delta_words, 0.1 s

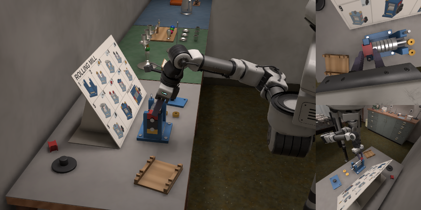R 1 655 1129, -34 94 6, 16 0 99, 28. Base. Camera 788, 1 49 87, 100 -1 0

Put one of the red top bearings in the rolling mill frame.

R down 2 tipaway 0 close 28 B500500500
